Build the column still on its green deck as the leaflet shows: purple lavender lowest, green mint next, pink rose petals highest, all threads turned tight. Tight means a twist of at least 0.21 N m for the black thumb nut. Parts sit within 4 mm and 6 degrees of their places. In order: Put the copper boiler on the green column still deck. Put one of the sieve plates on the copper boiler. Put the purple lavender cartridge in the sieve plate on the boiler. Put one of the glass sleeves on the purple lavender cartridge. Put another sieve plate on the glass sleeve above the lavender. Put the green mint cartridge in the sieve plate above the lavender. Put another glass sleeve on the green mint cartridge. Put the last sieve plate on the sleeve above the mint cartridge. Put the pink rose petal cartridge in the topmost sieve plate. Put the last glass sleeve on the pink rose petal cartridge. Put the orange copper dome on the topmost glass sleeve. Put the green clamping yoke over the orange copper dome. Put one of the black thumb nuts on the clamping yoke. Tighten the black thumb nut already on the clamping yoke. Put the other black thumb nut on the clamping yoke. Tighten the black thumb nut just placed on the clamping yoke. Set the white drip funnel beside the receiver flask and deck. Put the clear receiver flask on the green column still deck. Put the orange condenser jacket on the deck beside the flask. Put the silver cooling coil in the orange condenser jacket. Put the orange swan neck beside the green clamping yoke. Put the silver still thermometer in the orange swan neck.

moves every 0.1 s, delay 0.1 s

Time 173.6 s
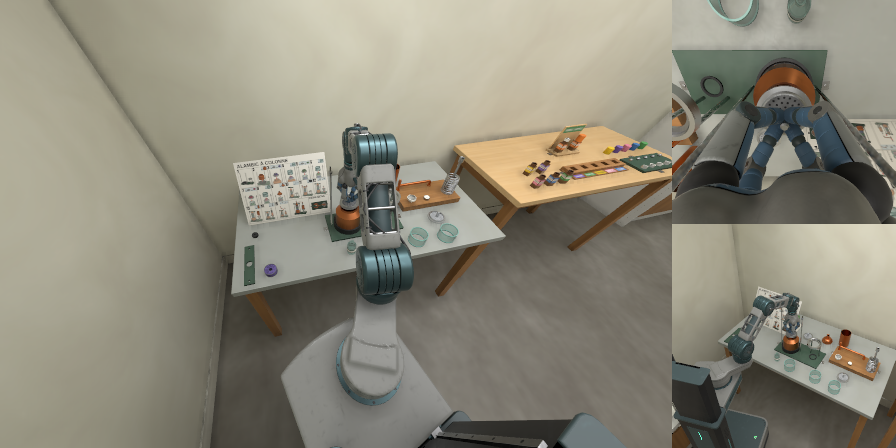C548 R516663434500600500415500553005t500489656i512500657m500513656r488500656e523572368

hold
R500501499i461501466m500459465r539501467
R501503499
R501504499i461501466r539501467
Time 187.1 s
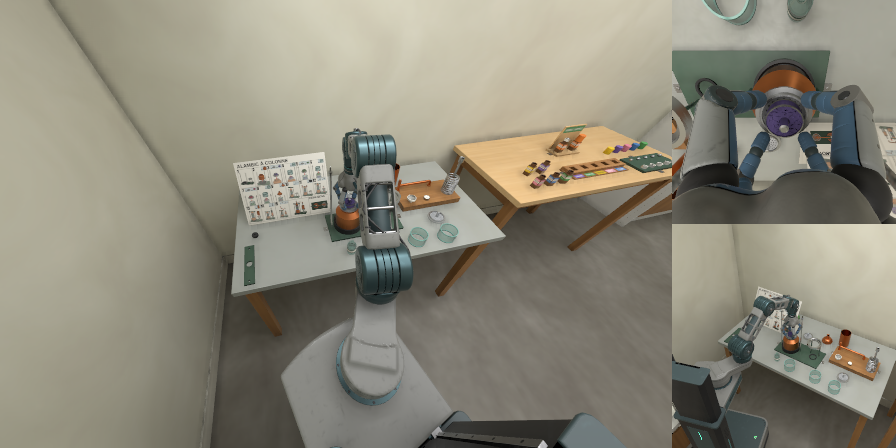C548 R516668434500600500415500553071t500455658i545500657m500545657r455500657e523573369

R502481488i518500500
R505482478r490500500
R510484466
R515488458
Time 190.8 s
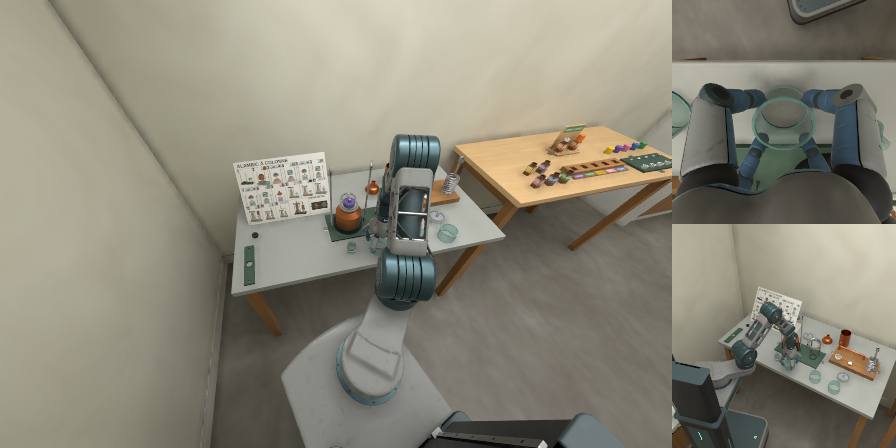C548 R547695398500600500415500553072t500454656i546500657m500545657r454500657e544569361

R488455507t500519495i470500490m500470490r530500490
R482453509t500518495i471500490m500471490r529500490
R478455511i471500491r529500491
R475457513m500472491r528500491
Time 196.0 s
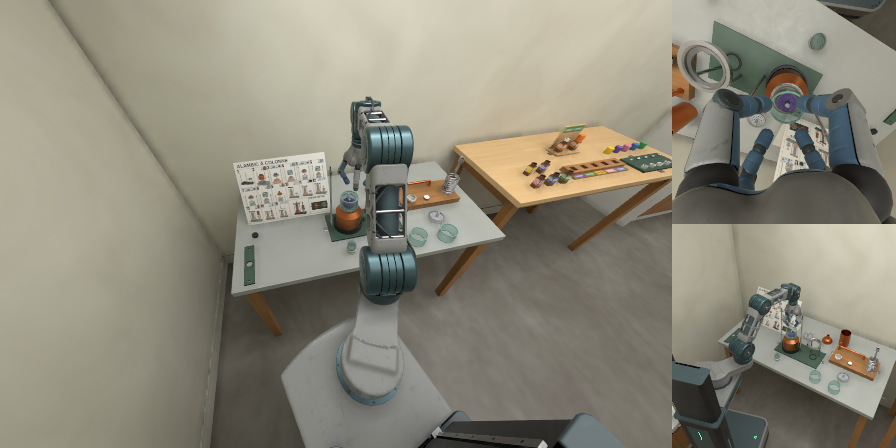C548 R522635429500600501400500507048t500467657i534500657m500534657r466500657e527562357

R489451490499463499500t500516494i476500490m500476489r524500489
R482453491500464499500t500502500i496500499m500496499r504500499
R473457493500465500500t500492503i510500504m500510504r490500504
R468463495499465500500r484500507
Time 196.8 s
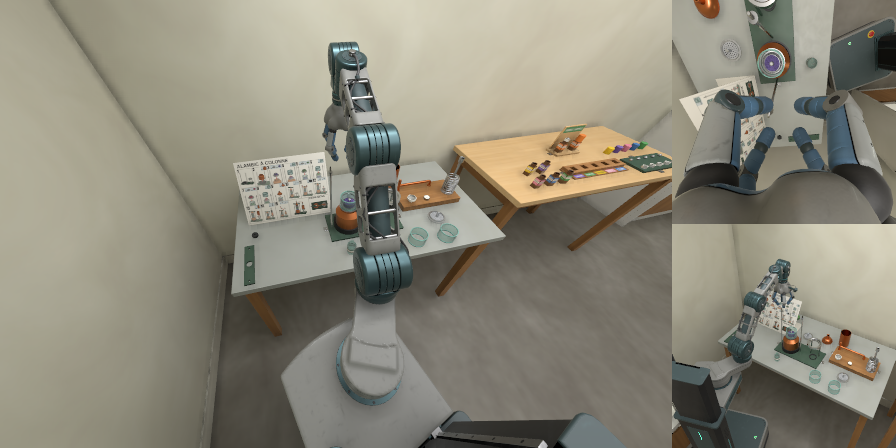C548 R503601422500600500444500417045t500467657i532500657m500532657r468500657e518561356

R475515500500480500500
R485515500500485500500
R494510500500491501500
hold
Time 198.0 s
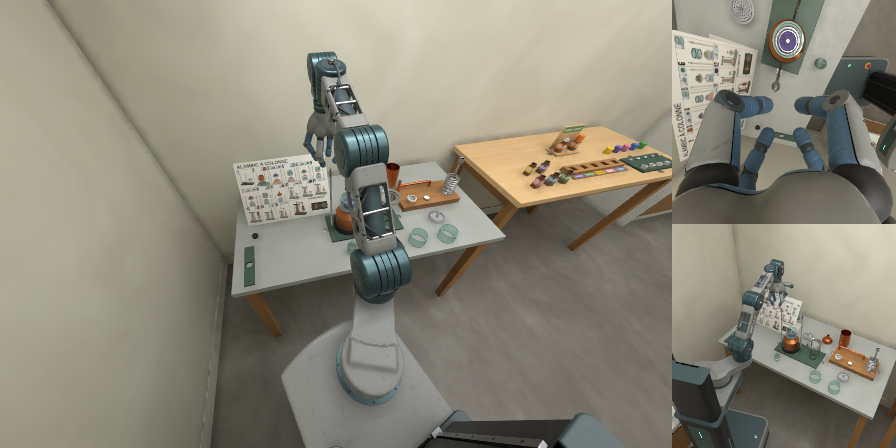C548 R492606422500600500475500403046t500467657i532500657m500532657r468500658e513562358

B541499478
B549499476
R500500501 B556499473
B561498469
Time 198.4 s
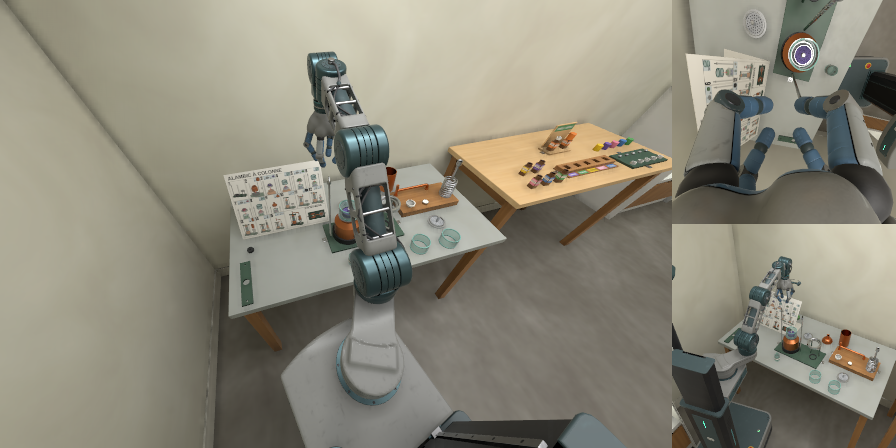C548 R492606422500600500475500403046t500467657i532500657m500532657r468500658e513562356

B563498467
B564498467
B564498468
B562498469
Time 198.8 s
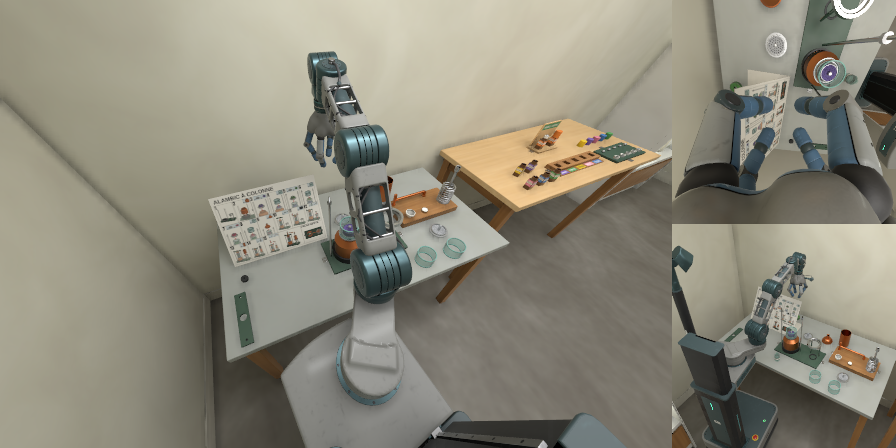C548 R492606422500600500475500403046t500467657i532500657m500532657r468500658e514562356

B557498472
B550499475
B542499480
B533499484
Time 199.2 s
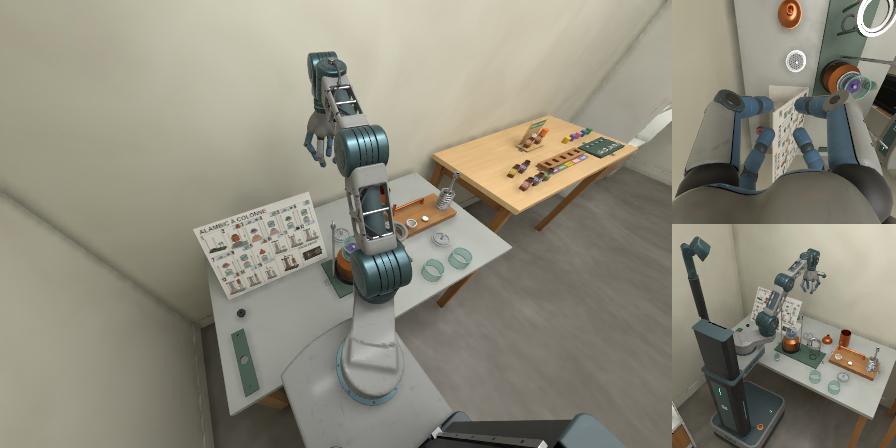C548 R492607422500600500475500403046t500467657i532500657m500532657r468500658e514562356

R500499499 B523500489
B512500495
R499499498
hold
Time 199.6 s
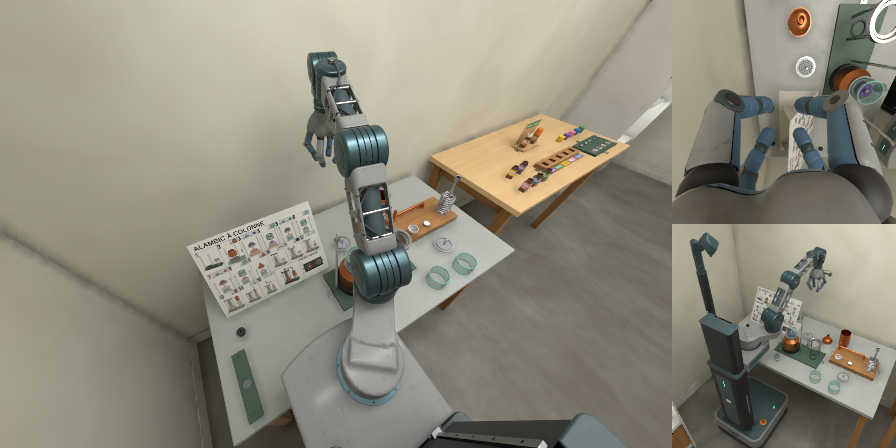C548 R492607422500600500475500403046t500467657i532500657m500532657r468500658e514562356

hold
hold
hold
hold
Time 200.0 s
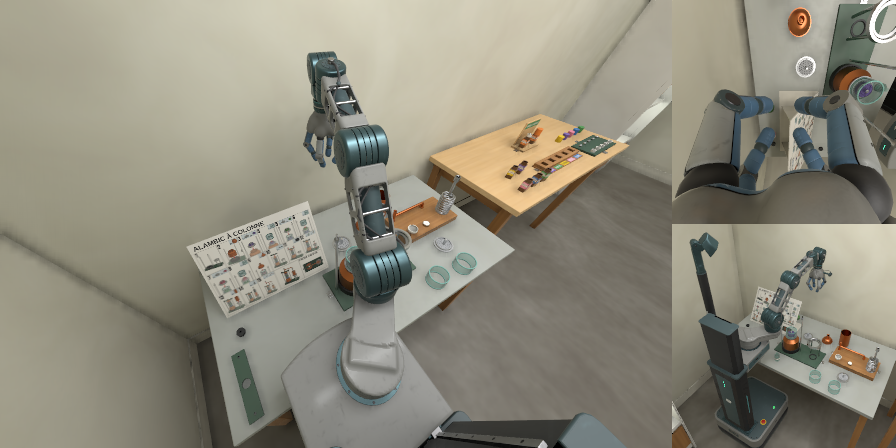C548 R492606422500600500475500403046t500467657i532500657m500532657r468500658e513562356

R508493496
R518489492
R527495487
R530506485
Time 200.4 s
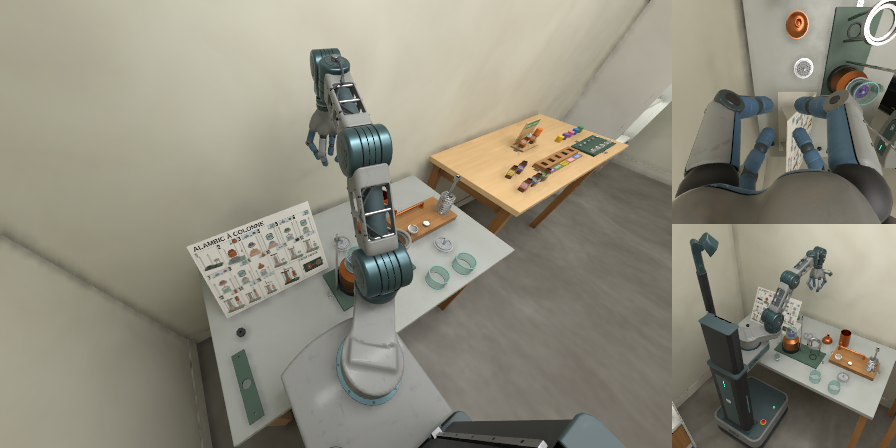C548 R496604420500600500475500403046t500467657i532500657m500532657r468500658e516561354

R524517487
R517524490
R512528491
R509536490500507500500
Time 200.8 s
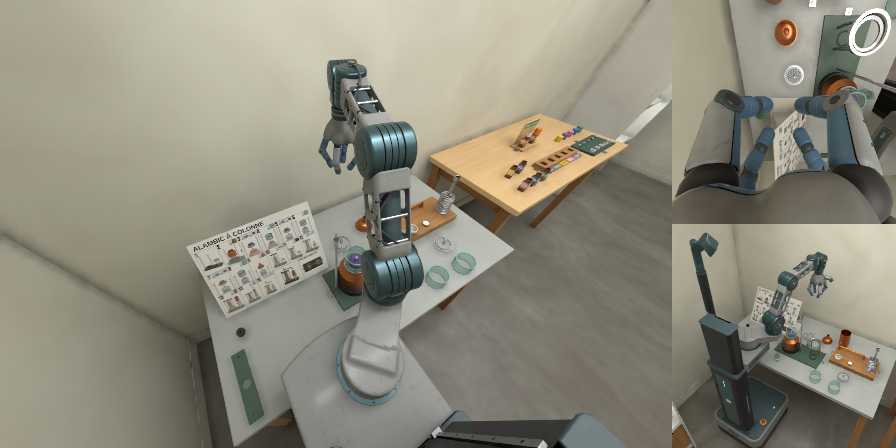C548 R506610415500600500475500403046t500467657i532500657m500532657r468500658e524556346

R507545489500517501500
R504551490500526500500
R503551491500532500500
R501551492500535500500
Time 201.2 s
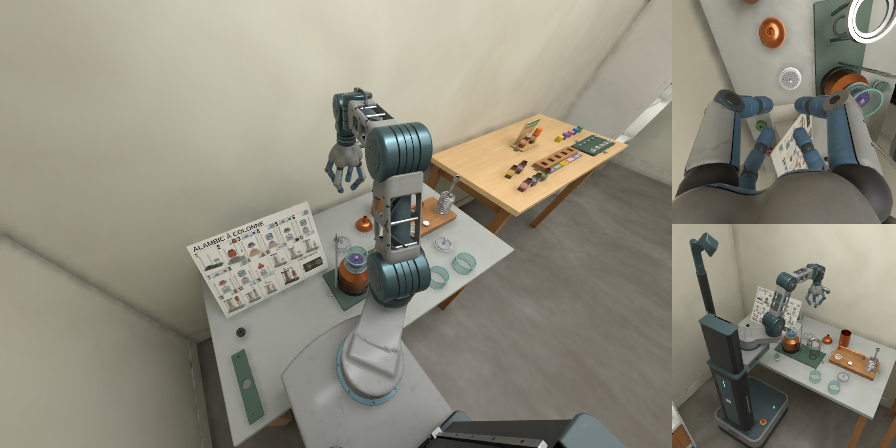C548 R509632410500600500449500414046t500467657i532500657m500532657r468500658e528554342

R501552493500536500500
R500552494500536500500
R499552494501535500500
R498552494501535500500
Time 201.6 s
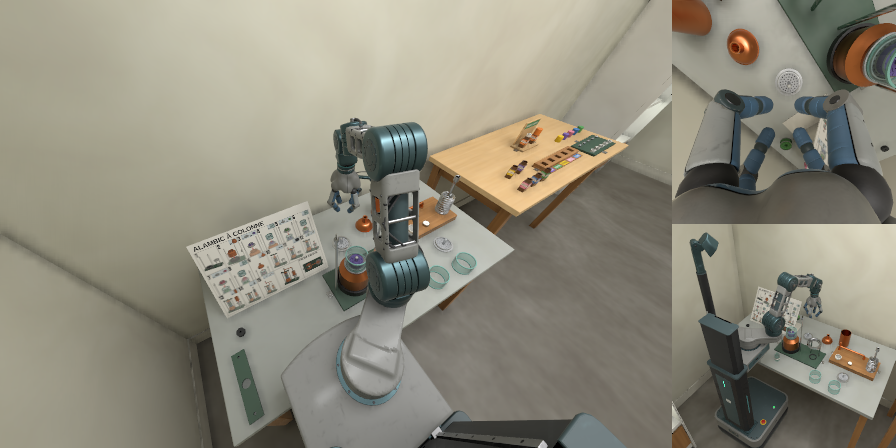C548 R509652408500600499416500446046t500467657i532500657m500532657r468500658e527556345

R497551495500535500500
R496549496500534500500
R496547497501532500500
R497538498501526500500
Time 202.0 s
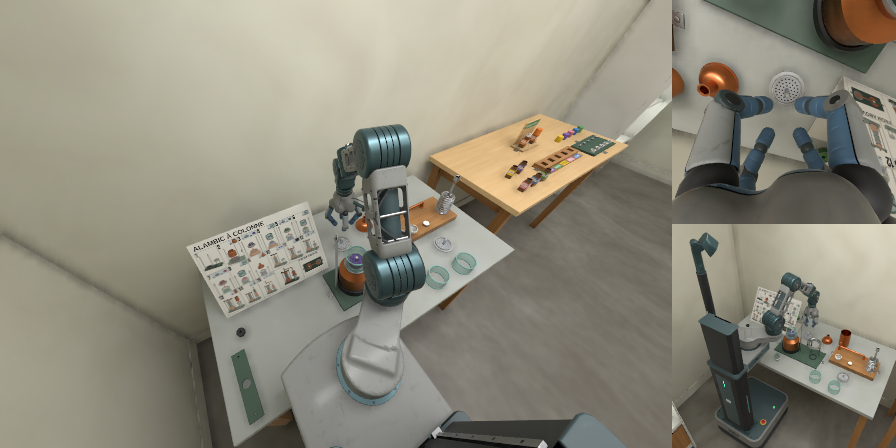C548 R508677405500600499400500501046t500467657i532500657m500532657r468500658e521563356

R497527499500519500500
R499514500500510500500
R499505500
R500500500
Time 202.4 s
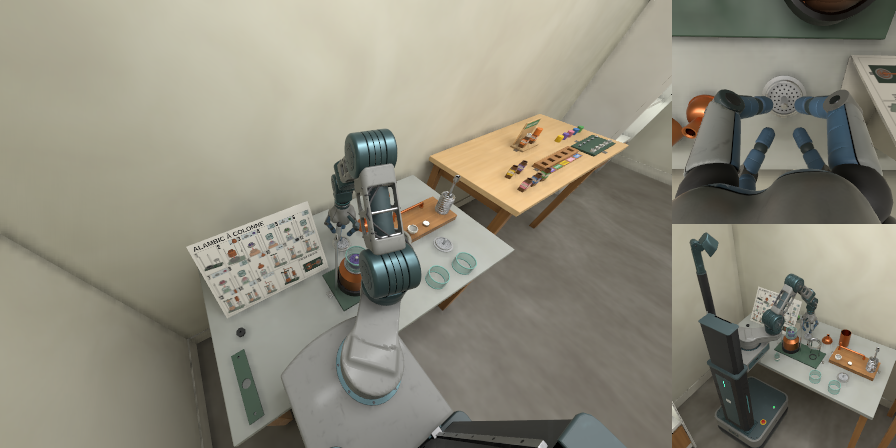C548 R507686405500600499403500525046t500467657i532500657m500532657r468500658e519566360

R500499500500500500500
hold
R500501500t500503500i497500500m500497500r504500500
R500511499t500505500i495500500m500495500r505500500
R501524497501500500500t500505500r505500500
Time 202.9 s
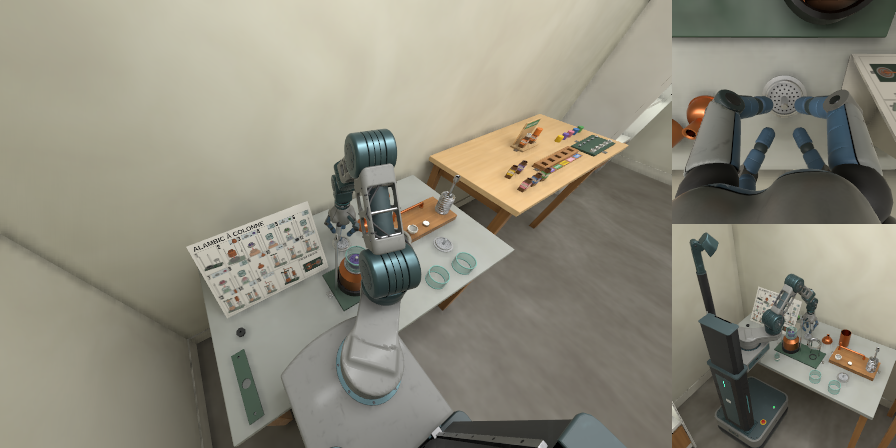C548 R507687405500600500403500525045t500468657i532500657m500532657r468500658e519566361

R501529497t500502499i497500499m500497499r503500499
R501526499t500508497i488500495m500488495r513500495
R500516500t500502500i497500499m500497499r504500499
Rt500506498i490500496m500490496r510500496
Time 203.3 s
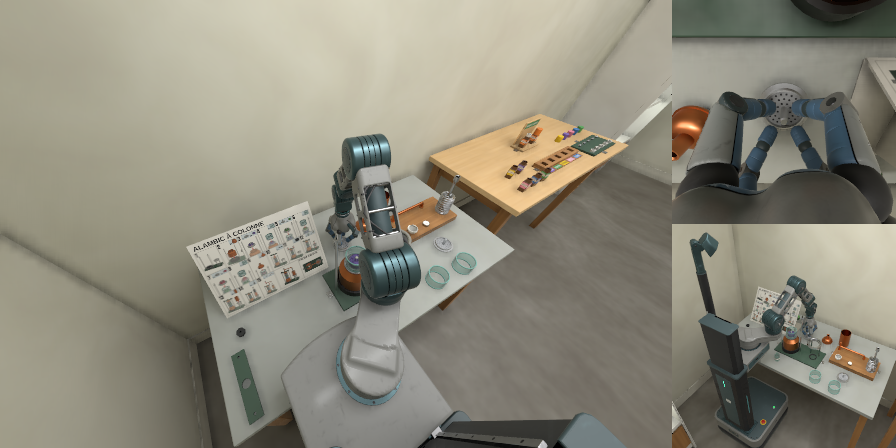C548 R507698404500600500403500525028t500476656i523500655m500523655r478500655e517573366

Rt500497502i505500503m500505503r494500503
hold
Rt500499502i503500503m500503503r498500503
R500500500t500504500i498500501m500497501r503500501
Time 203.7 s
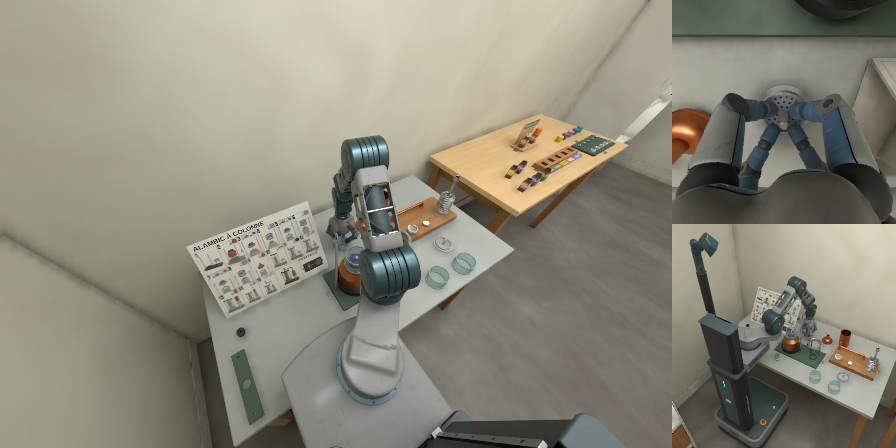C548 R507699404500600500403500525030t500475657i524500656m500523656r477500657e517573366

Rt500505500i496500500r505500500
Rt500505500i495500500m500495500r506500500
Rt500505500i495500500m500495500r505500500
Rt500505500i495500500m500495500r505500500
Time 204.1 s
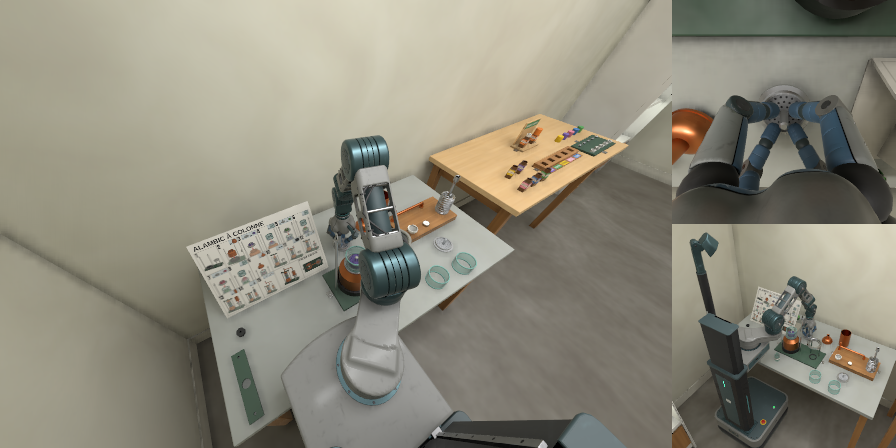C548 R507699404500600500403500525023t500479657i521500657m500521657r480500658e517573366

Rt500505500i495500500m500495500r506500500
Rt500505500i495500500m500495500r506500500
Rt500505500i495500500m500495500r506500500
Rt500501500i495500500m500495500r500500499
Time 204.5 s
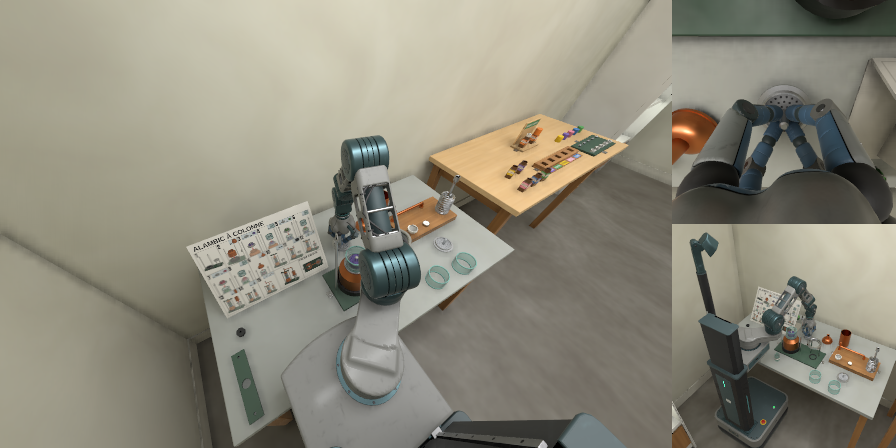C548 R507699404500600501403500525011t500485658i516500657m500515658r486500658e517573366

Rt500509495i487500493m500487493r515500492
Rt500520487i471500480m500471480r531500479
R500500500t500522486i469500477m500469477r534500476
R500489500r532500477
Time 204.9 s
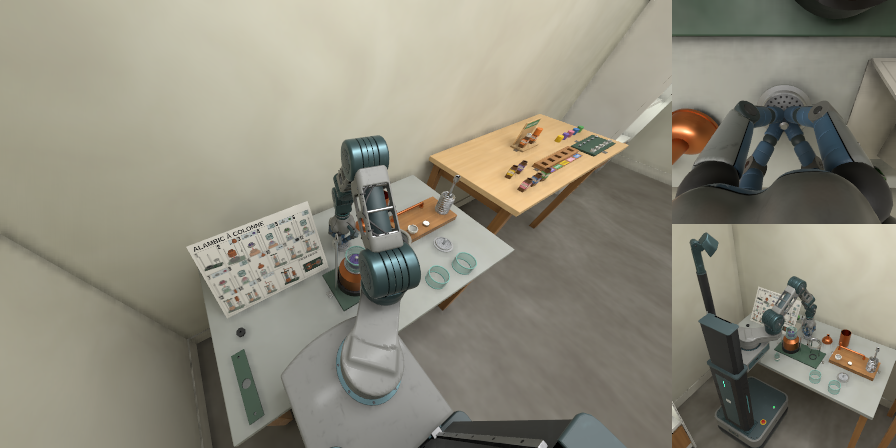C548 R507699404500600500403500525006t500488657i513500657m500512657r488500657e517573366

R500474500t500520487
R501460496
R502453491t500523485i466500474m500467474r535500473
R502450485499500500500t500525483i463500470m500463470r538500469
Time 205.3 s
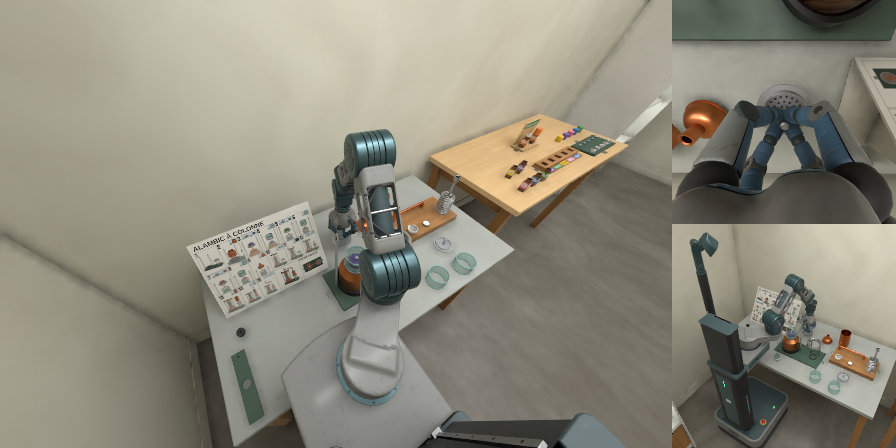C548 R507687403500600501403500525005t500488657i513500657m500512657r489500657e519567361

R502450480t500527480i460500465m500460465r541500464
R502451477
R502453475r541500465
R503454472t500527481
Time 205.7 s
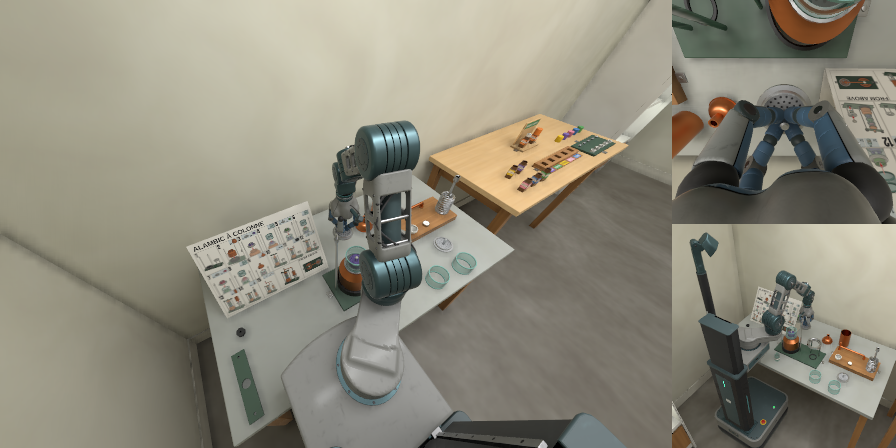C548 R508665395500600501403500525005t500488656i513500657m500512657r489500657e524555344

R505456469
R507459465
R509464462
R512476457
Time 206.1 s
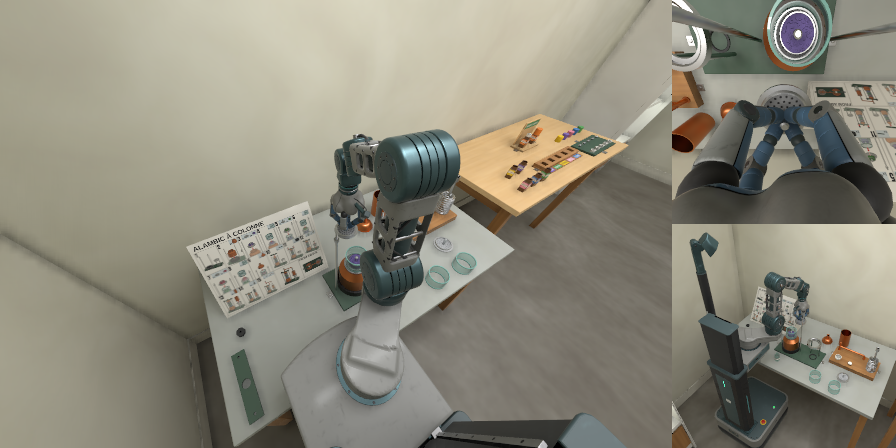C548 R510647381500600501403500525005t500488656i513500657m500512657r489500657e530549322

R516489453
R517502458e525506462
R515512465e525505476
R511517478e518501491
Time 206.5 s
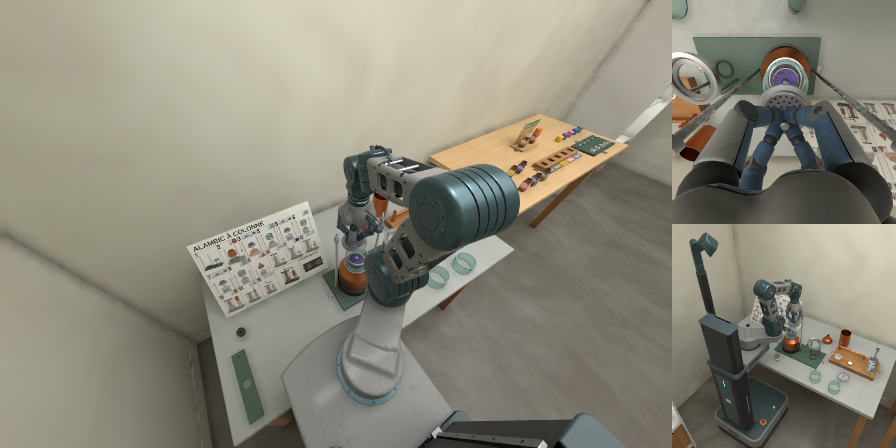C548 R517644363500600501403500525005t500488656i513500657m500512657r489500657e540550302

R506516489e510498502
R502511496e504497506
hold
hold
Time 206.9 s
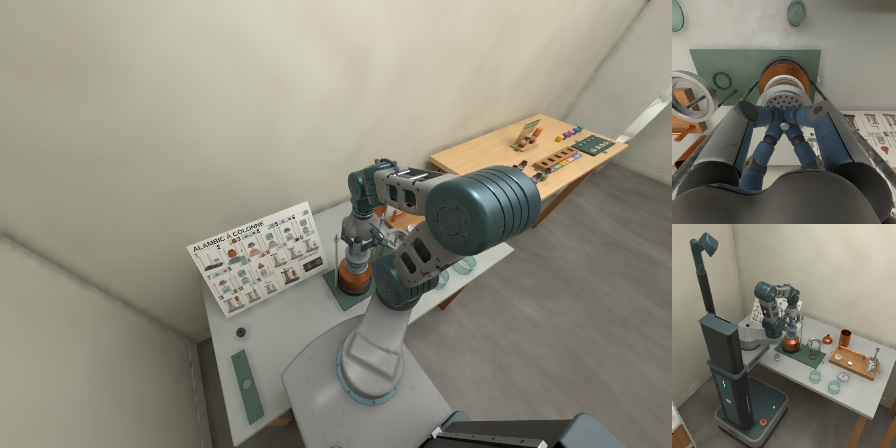C548 R519650358500600500403500525005t500488656i513500657m500512657r489500657e546550300

hold
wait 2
R499501501
R499503501
R499504501e502499505
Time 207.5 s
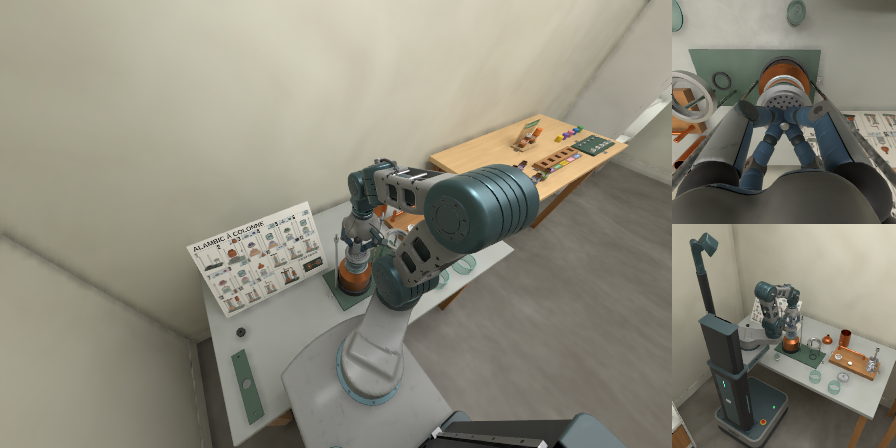C548 R519650358500600500403500525005t500488656i513500657m500512657r489500657e545550301

R500504500e503498505
R501504500e502498505
R500504500t500526482m500460465e502499504
R500505500e502499504
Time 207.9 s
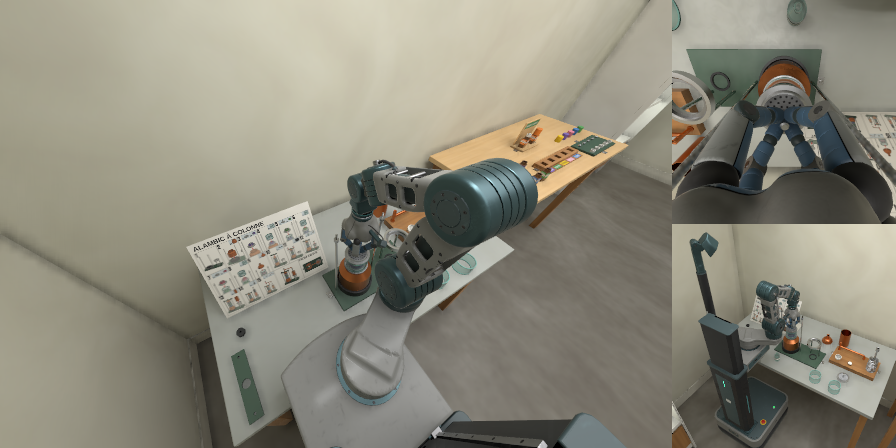C548 R519652358500600500403500525005t500488656i513500657m500512657r489500657e546549303

R500504500e501499504
hold
R500501500
hold
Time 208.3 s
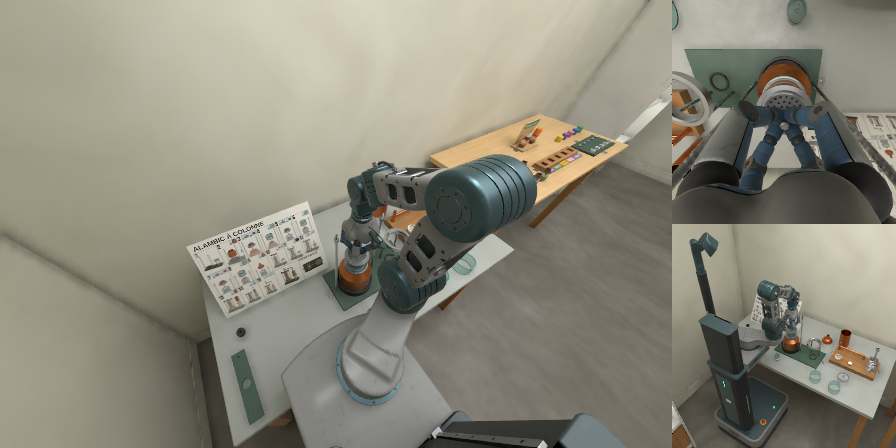C548 R519654359500600500403500525005t500488656i513500657m500511657r489500657e546549305

hold
Rt500517490i473499481m500473481r527499481
R500500500t500503499i495500498m500495498r505500498
Rt500498500i502500500m500502500r498500500
Rt500496500i503500500m500504500r496500500
Rt500492499i507500499m500509499r490500499
Rt500489500i510500499m500512499r487500499
Rt500493501i508500500m500509500r491500500
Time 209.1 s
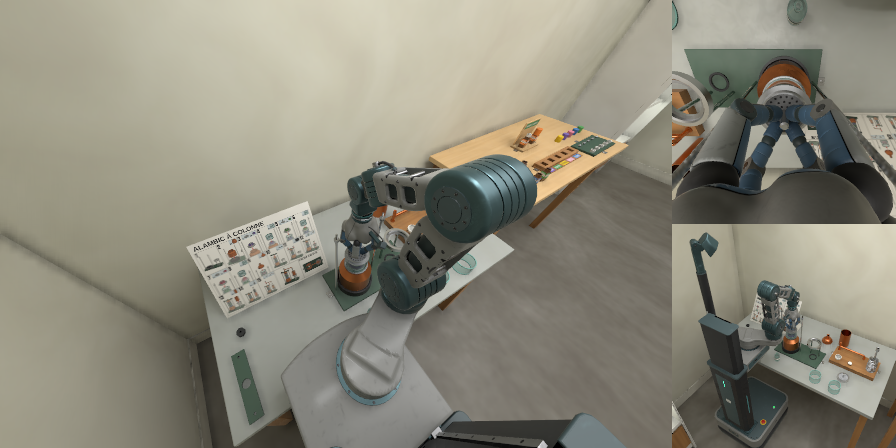C548 R519654358500600500403500525018t500481656i518500657m500518657r482500657e546549305

Rm500504501
R500498500t500493501i508500501m500507501r493500501
R500488500t500482500i519500500m500518500r482500500e508500496
R499479501t500474500i526500500m500526500r474500500e512500493
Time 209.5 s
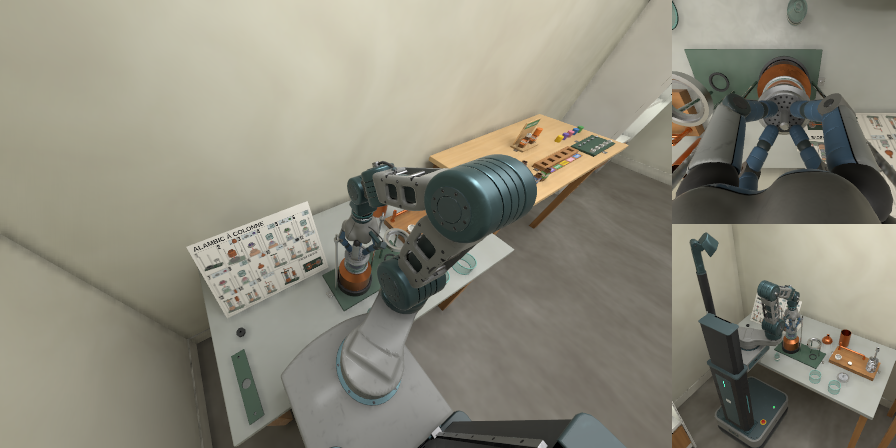C548 R519653358500600500403500525037t500472658i528500657m500527658r472500657e548549304

R497479505
R492483512i512500500
R484486523
R478486533500503500500
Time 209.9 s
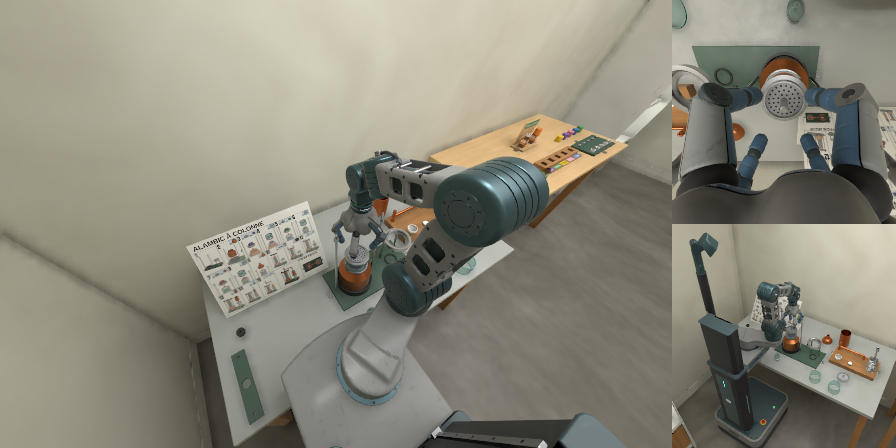C548 R517645361500600500403500525082t500449658i550500657m500550658r450500657e549549304

R473487540500513500500
R470487542500524500500
R470488542500532500500
R469489542501535500500
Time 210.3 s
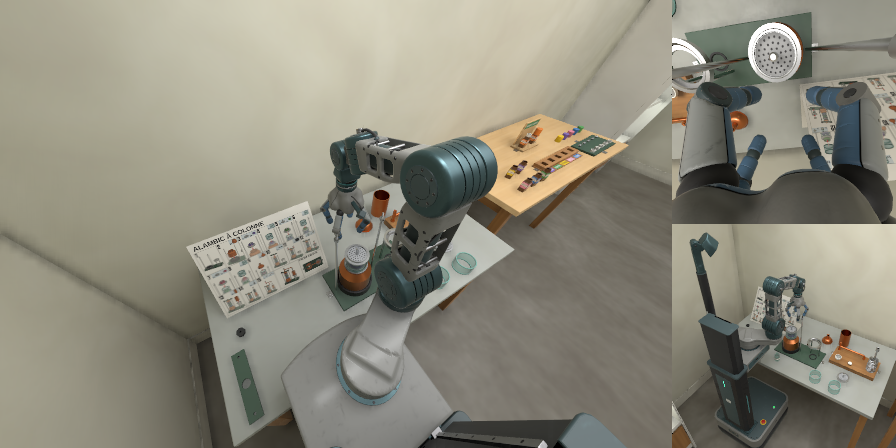C548 R506639377500600499410500543084t500448657i551500657m500551657r448500657e538549317

R468490542501536500500
R467490542501536500500
R467491541501535500500
R466493540501535500500
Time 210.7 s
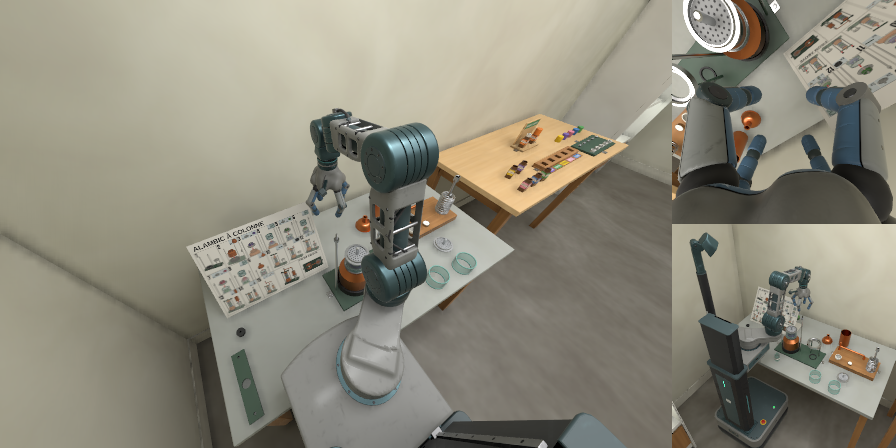C548 R493634395500600499444501583084t500448657i551500657m500551657r448500657e524551333

R464496538501536500500
R462499536501536500500
R459505532501535500500
R458513527501532500500
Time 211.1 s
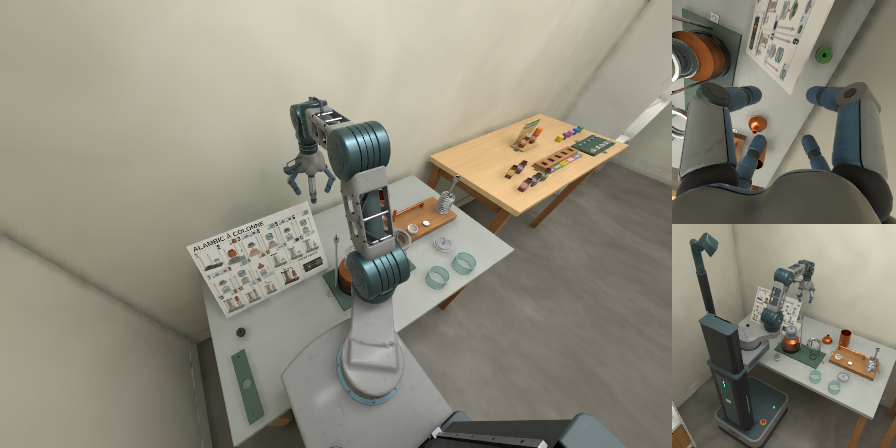C548 R478632412500600499494501600084t500448657i551500657m500551657r448500657e509557348

R458524518501520500500
R461533510501508501500
R466540502
R471544498
